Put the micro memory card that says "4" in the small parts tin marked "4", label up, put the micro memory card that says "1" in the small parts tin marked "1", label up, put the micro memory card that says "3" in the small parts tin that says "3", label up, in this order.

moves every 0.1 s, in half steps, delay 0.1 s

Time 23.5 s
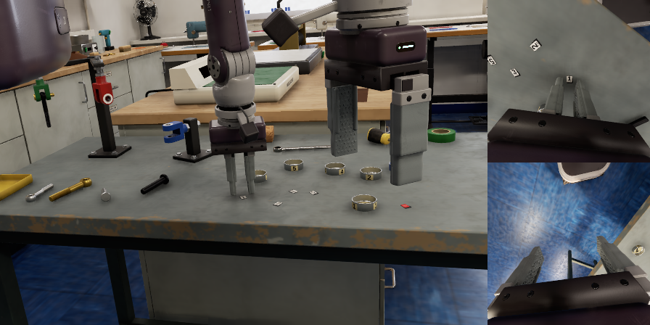C518 R528539366500600500465500594094e501419354 L493579458499600509400500494021e482453448

hold
hold
L496500499500494500500
L496500499500488500500
L496500501500482500500
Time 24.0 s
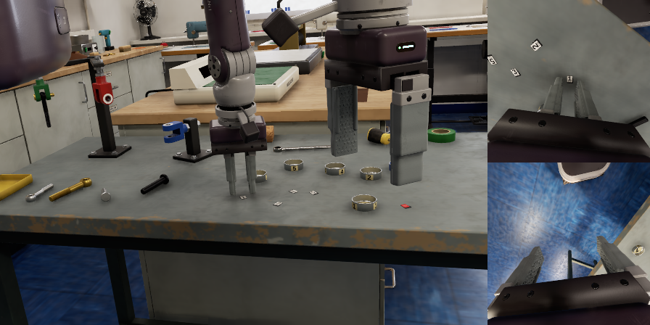C518 R528539366500600500465500594094e501419354 L493579458499600509400500493024e482453448

L496500501501480499500
L494502500500480500500
L496500499500484500500
hold
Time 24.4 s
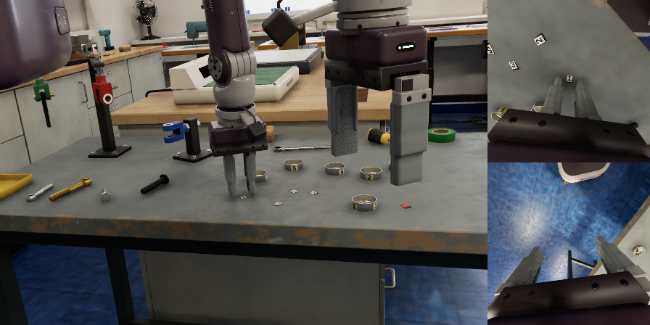C518 R528539366500600500465500594094e501419354 L493579458498600509402500479024e483454449

hold
L499498499500500500493
hold
hold
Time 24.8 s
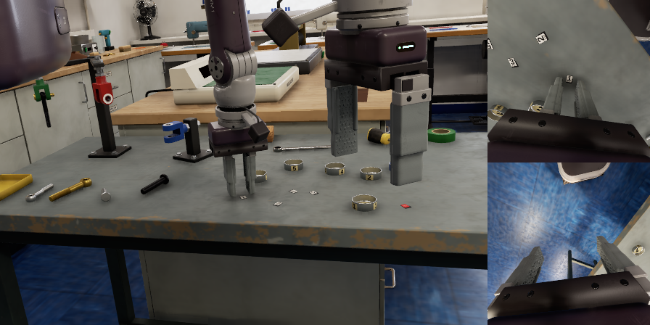C518 R528539366500600500465500594094e501419354 L493579458498600509403500475018e483454449

hold
L497500500
hold
L497502500
L499504499
L499504499
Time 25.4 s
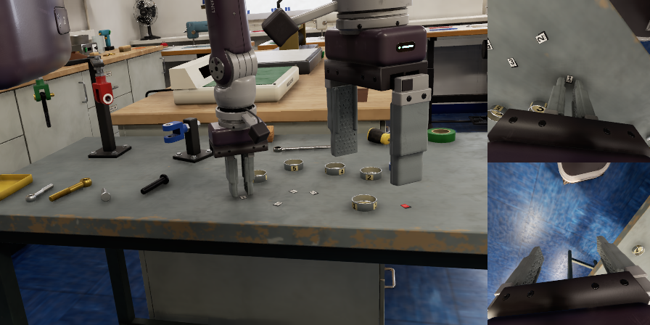C518 R528539366500600500465500594094e501419354 L492580458497600508403500475017e483454449

L499504499
L497504500
L497504500
L497498500
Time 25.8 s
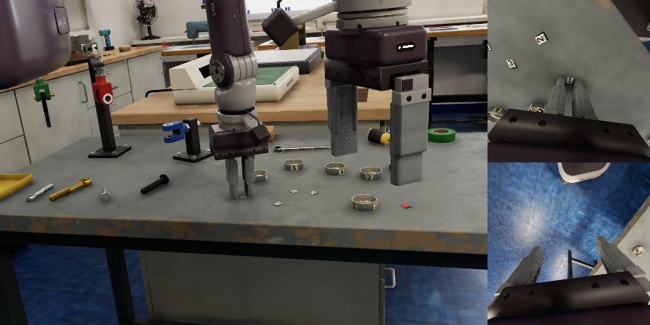C518 R528539366500600500465500594094e501419354 L493581458498600508403500475017e483455449

hold
L499498499
hold
hold
hold
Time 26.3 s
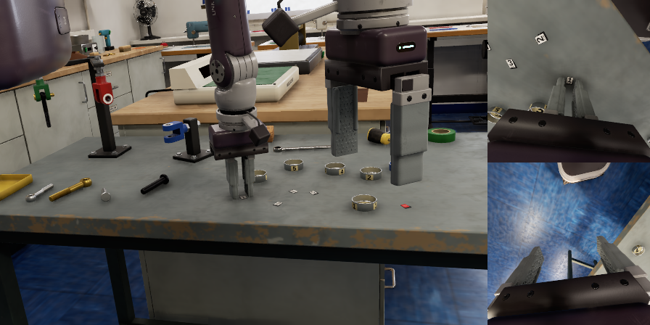C518 R528539366500600500465500594094e501419354 L493581458497600508403500475017e483455449

hold
L497500500
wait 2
L497500500501500499483
hold
L499500499500500500500
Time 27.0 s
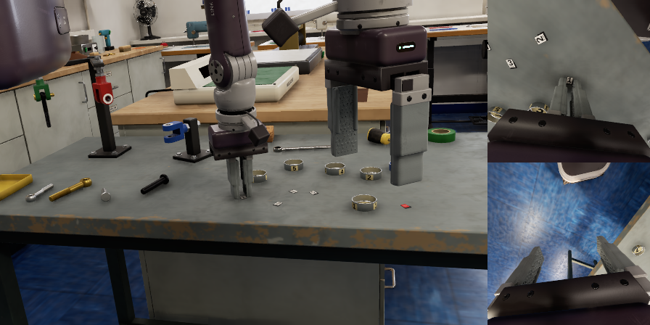C518 R528539366500600500465500594094e501419354 L493581458498600509403500475010e483455449

hold
hold
hold
hold
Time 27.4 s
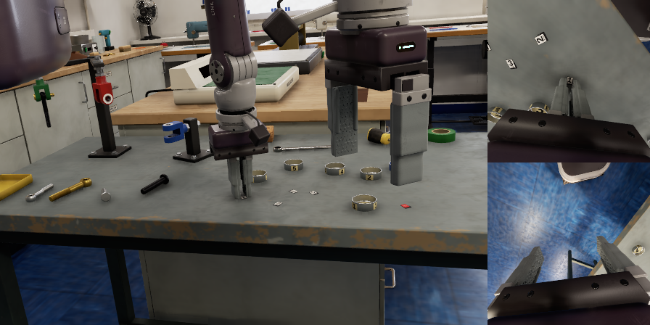C518 R528539366500600500465500594094e501419354 L493581458498600509403500475010e483455449

L497500500503500500500
L497500500510500502500
L499498499518500504500
L499498499525500506500
L499498499528500506500
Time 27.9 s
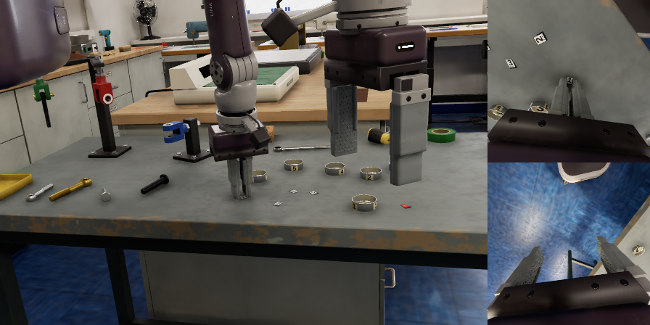C518 R528539366500600500465500594094e501419354 L492581458497599513403500475010e482456445

L499498499530500507500
L501498499525500506500
L499498499518500504500
L499494499510500502500
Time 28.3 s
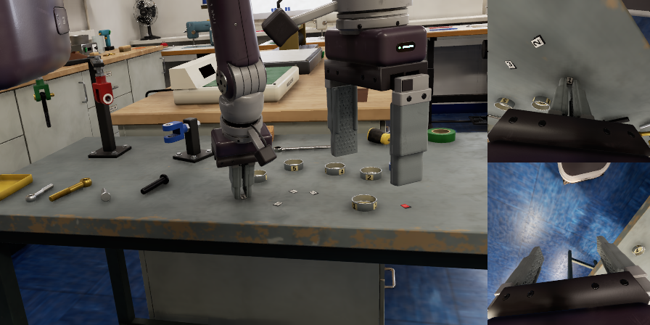C518 R528539366500600500465500594094e501419354 L493580458492594534403500475010e483458435

L499488499
L503476497
L510466496
L530468488501500501500
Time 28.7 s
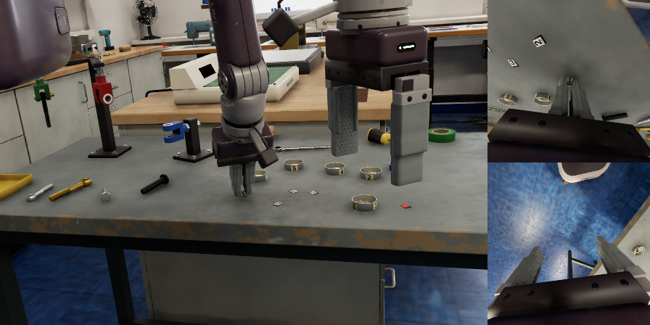C518 R528539366500600500465500594094e501419354 L493578458491592538403501476010e483457433

L551478481
L571490473
L582496467
L588498464
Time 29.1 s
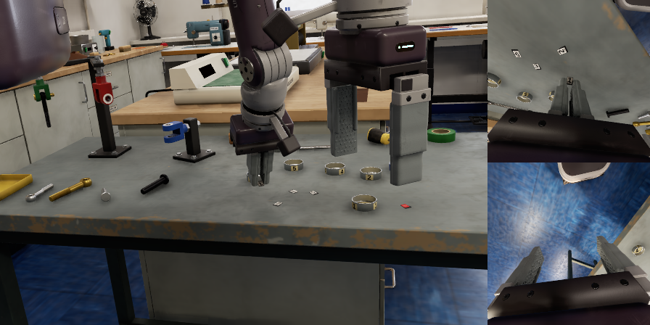C518 R528539366500600500465500594094e501419354 L503573454490592538403500476010e488454429

L588498464
L590498466
L590498466501500499500
L584498468
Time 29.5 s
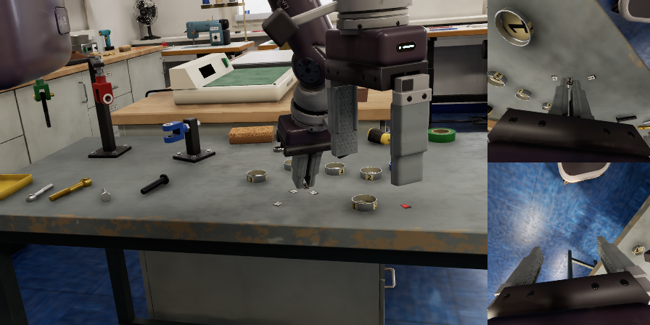C518 R528539366500600500465500594094e501419354 L522573446490592538403500475010e492461423

L575500471501502499500
L561500477
L544502482
L528506489
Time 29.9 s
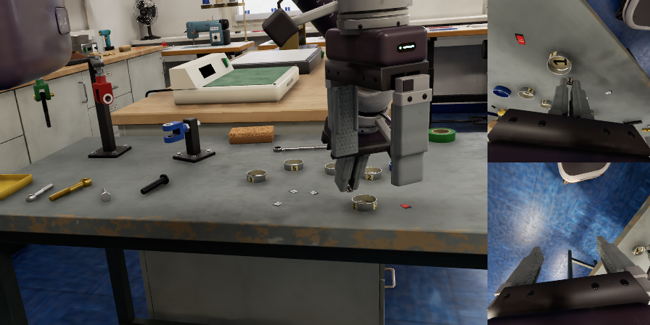C518 R529539366500600500465500594094e501419354 L538573440490591539403499476010e494473418

L516508496
hold
hold
hold
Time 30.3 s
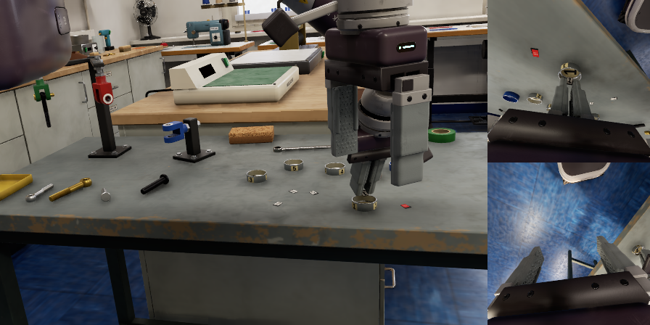C518 R528539366500600500465500594094e501419354 L543574438490591539403500476010e493481417

hold
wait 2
L496498501
hold
hold
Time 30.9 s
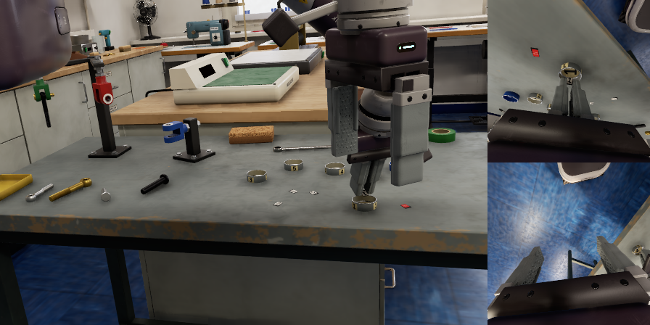C518 R528539366500600500465500594094e501419354 L543574438491591539403500476010e493480417

hold
L497502500
L497506500
L497510500
L499508501
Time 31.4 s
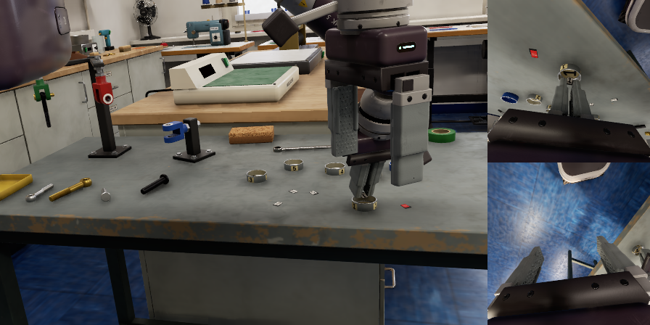C518 R528539366500600500465500594094e501419354 L543576438490591539403500476010e493482417

L499508501
L499504501500500500510
L497502500500500500503
L497498500
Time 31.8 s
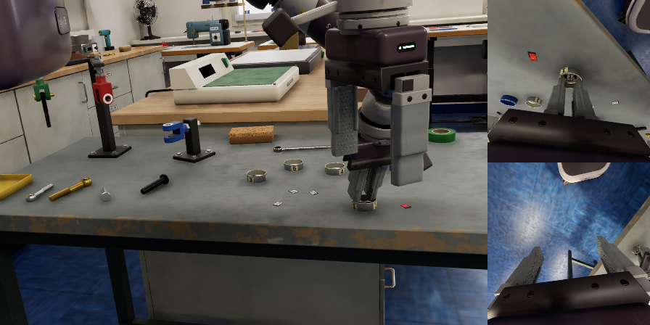C518 R528539366500600500465500594094e501419354 L543577438490591539403500476016e492485418

hold
hold
hold
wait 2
L497498500500500500496
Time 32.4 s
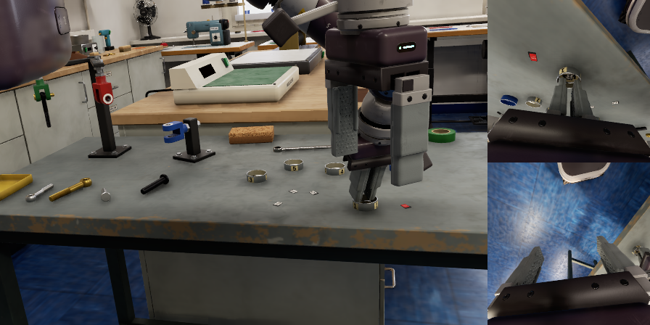C518 R528539366500600500465500594094e501419354 L543577438490591539403500476013e492485418

hold
hold
hold
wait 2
L496488501
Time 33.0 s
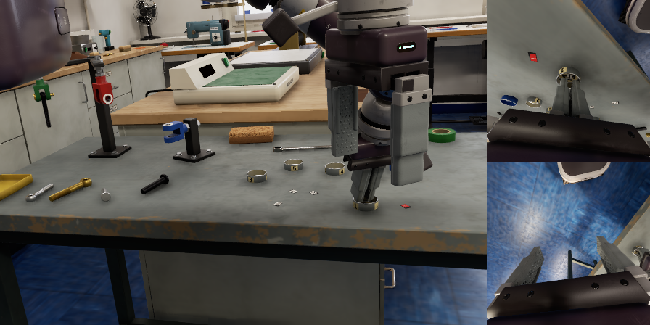C518 R528539366500600500465500594094e501419354 L543577438490591539403500476007e492486418

L493476504
L480468517497496497500
L460468531492492497500
L436476546484486496500
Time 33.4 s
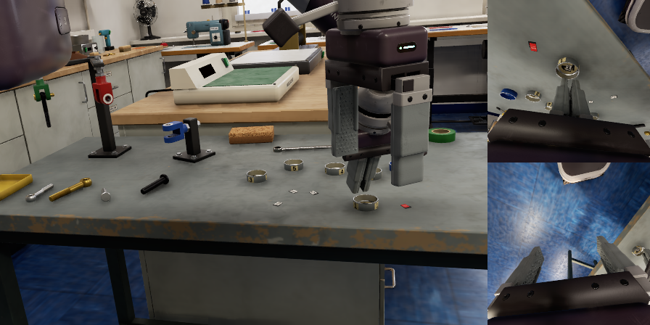C518 R529539366500600500465500594094e501419354 L540573441491592538403501475007e493477419

L419488560480480494510
L410498565477476494500
L413502565476474493500
L427510554477474491500
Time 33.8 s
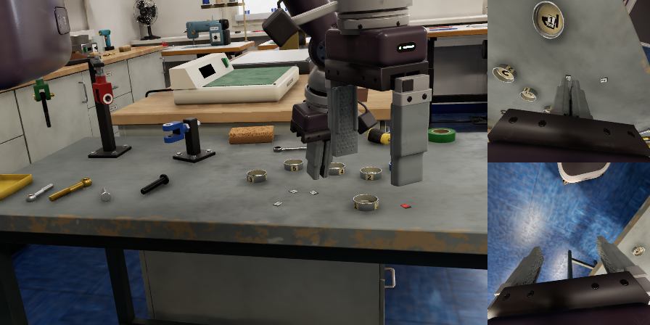C518 R528539366500600500465500594094e501419354 L527571451491596525407501463007e492459431

L446516542479476490500
Re500502500 L471518525486482491500e498500549
L487516510492490494500
L490514498494494497500
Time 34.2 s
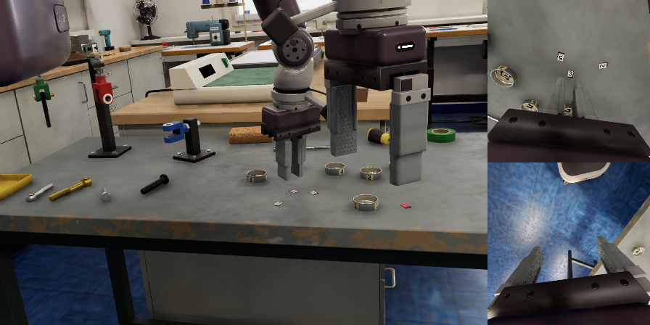C518 R528539366500600500465500594094e501419354 L515575461495599509415501447017e489455445

hold
hold
hold
L497498500
hold
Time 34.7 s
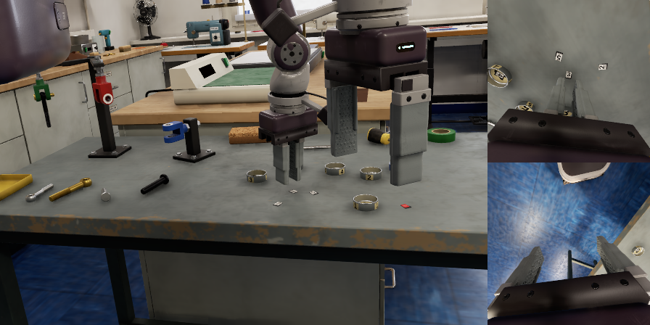C518 R528539366500600500465500594094e501419354 L514576461496600507416500446017e489456447

hold
L500498497
hold
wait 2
L501502501
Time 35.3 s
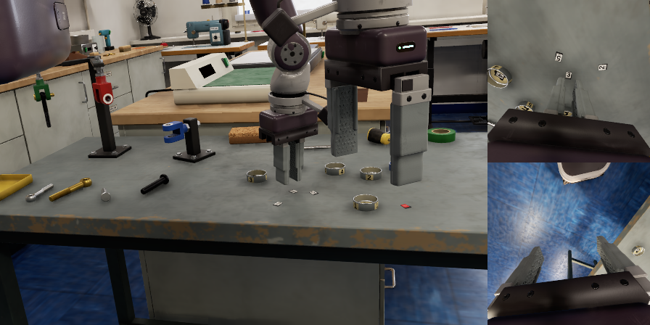C518 R528539366500600500465500594094e501419354 L515576460496600507416500446017e489456446

L497506500
L496510499
L496514499
Re500502500 L496512499e508510503
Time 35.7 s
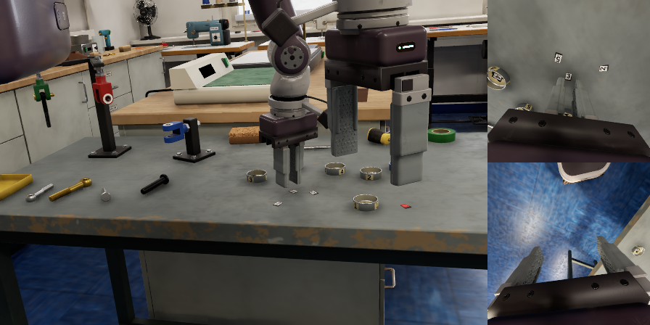C518 R528539366500600500465500594094e501419354 L515578460496600507416500446017e490457447

L497506500
hold
L499500499
hold
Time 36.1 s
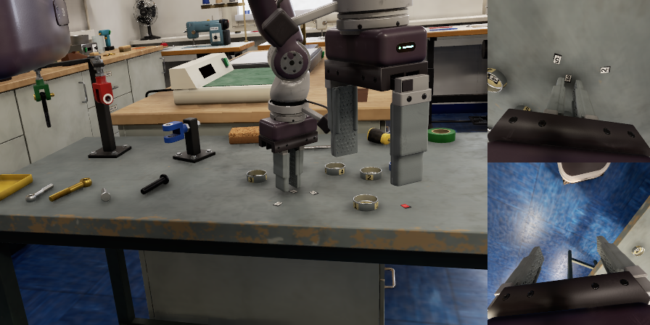C518 R528539366500600500465500594094e501419354 L514580461496600507416500446017e491459447

hold
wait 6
L500498500501500501500
L501500501503498503500
L503502503
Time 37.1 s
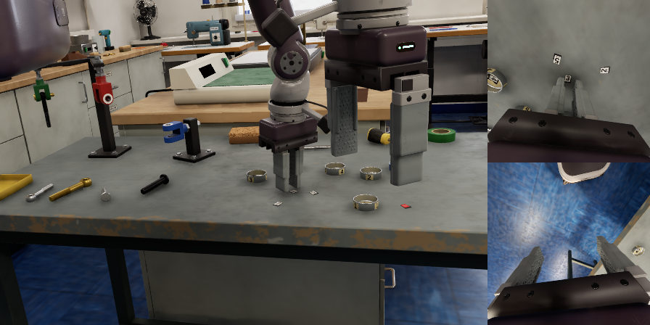C518 R528539366500600500465500594094e501419354 L514580460495600508416500446017e491459447

L501502501
L499502499
L499504499
L499504499
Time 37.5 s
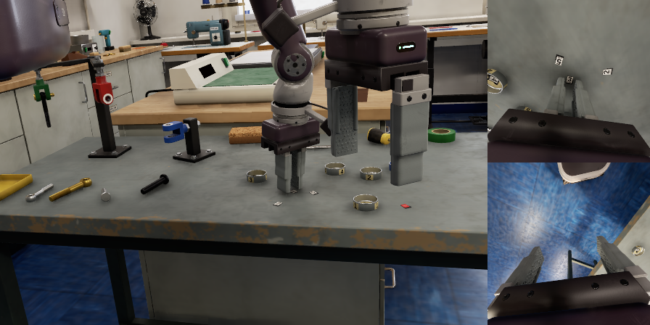C518 R528539366500600500465500594094e501419354 L515580461494599508416500445017e491460447

L497504500
L499498499
hold
hold
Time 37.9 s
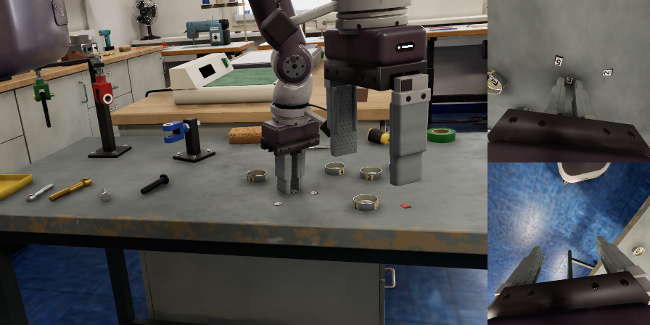C518 R528539366500600500465500594094e501419354 L515581461494599509416500445017e491461447

hold
hold
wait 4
L497500500500500500483
hold
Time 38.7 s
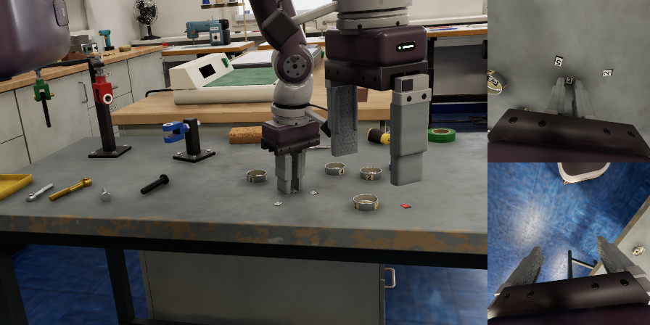C518 R528539366500600500465500594094e501419354 L515581461494599509416500445017e491461446

L497500500
hold
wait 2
L497500500504500501500
L497500500508500506500
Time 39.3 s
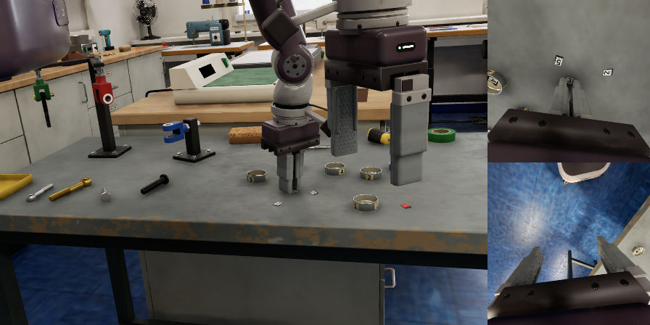C518 R528539366500600500465500594094e501419354 L515581461494599508416500445010e491461447

L499500499515500510500
L499500499521500513500
L499498499524500516500
L499498499524500516500
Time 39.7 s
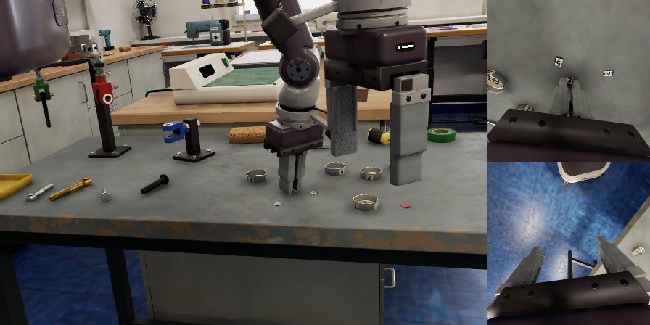C518 R528539366500600500465500594094e501419354 L515580461489598518416500445010e492462442

L497498500521500513500
L497498500515500510500
L497496500508500506500
L497490500
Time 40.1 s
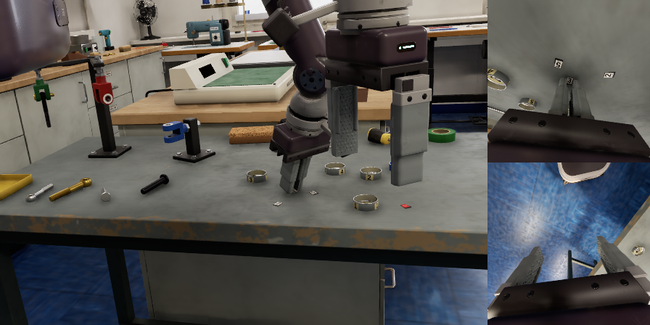C518 R528539366500600500465500594094e501419354 L515580461480593531416500445010e494466436

L497480503
L494470506
L483470517501500501500
L471472531
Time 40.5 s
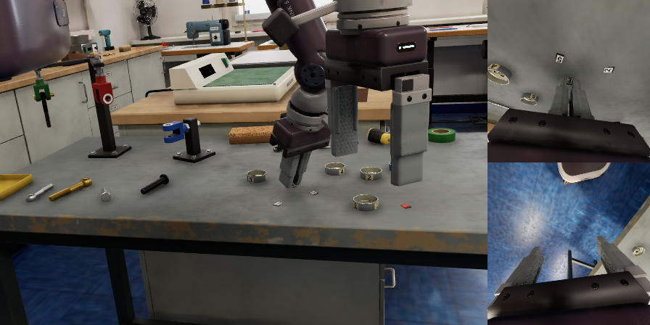C518 R528539366500600500465500594094e501419354 L515576461479592533416500445010e494463436

L460482545
L451492553
L450498555501500501500
L454500550
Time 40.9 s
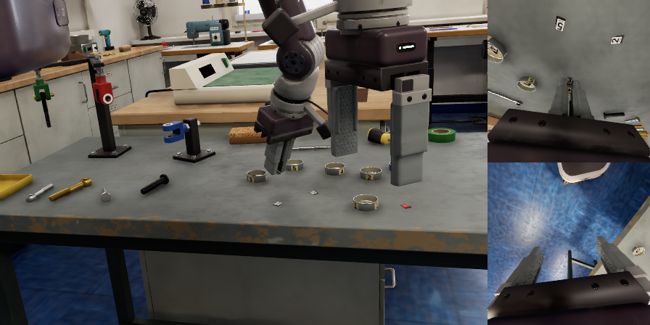C518 R528539366500600500465500594094e501419354 L507573470478592533416500445010e492457443

L464500541
L471502531
L481504518503500500500
L489506508
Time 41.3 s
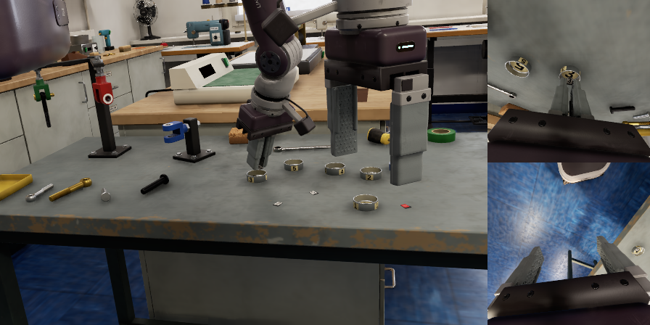C518 R528539366500600500465500594094e501419354 L500573479478592533416500445010e489456450

L494502503
hold
hold
hold
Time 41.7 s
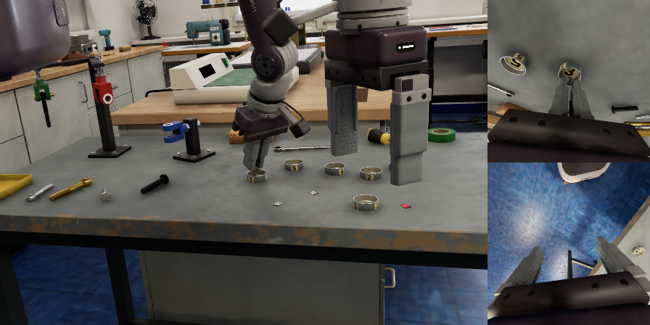C518 R528539366500600500465500594094e501419354 L498574480478591534416500445010e489457451

L500504500
L500508500
L500510500
L500508500
L499506499
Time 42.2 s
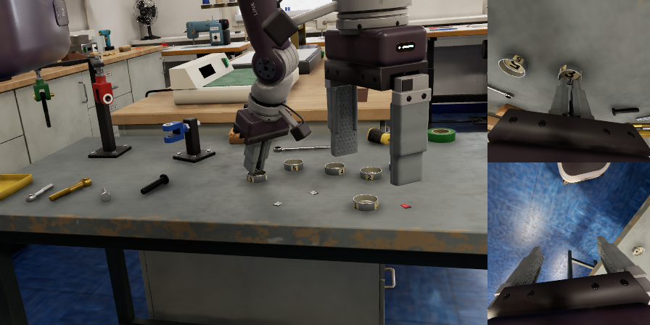C518 R528539366500600500465500594094e501419354 L499576480478591534416500445010e489459451

L497504500500500500510
L497502500500500500503
hold
hold
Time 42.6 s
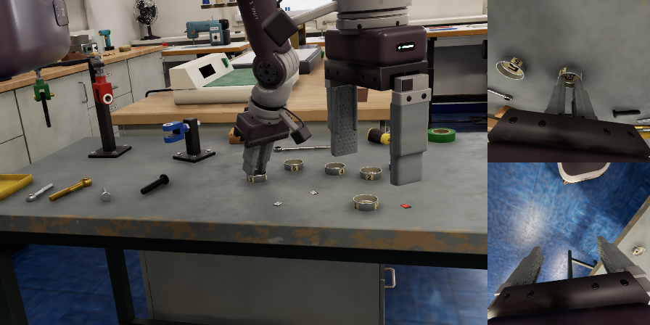C518 R528539366500600500465500594094e501419354 L499577481478591534416500445017e489460451

L499498499
hold
hold
hold
